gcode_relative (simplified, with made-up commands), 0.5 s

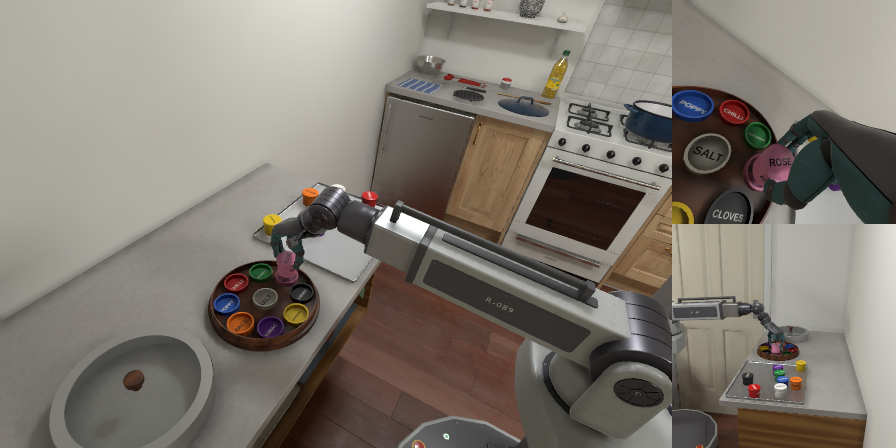R 664 -242 946, 0 0 -100, 82 -58 0, 47, tips 15 14 122, 24 76 123, 6 76 123, -8 29 64, -17 31 56. Camera 508 419 1565, 5 -80 -60, -99 -13 9

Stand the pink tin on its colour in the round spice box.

G91 G1 X1.2 Y-0.4 Z-18.6 A0.0 B0.0 C0.0 S32.2
M100 (thumb) -1.1 -0.1 -1.0
M100 (middle) 1.1 1.1 0.1
